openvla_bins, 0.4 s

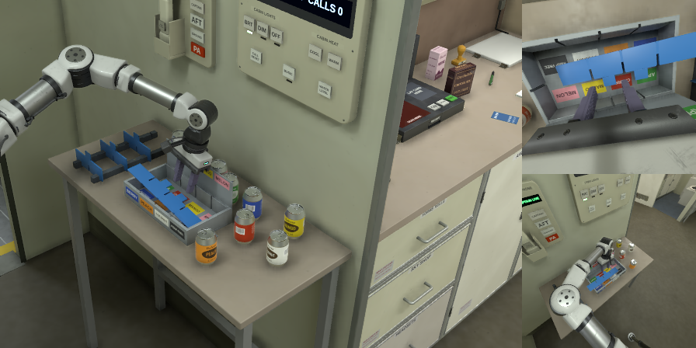R -212 24 1855, -27 78 56, -69 -57 46, 44. Base. Camera 1152, 4 -83 -56

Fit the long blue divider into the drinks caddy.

122 152 149 128 128 128 103 128 128 128
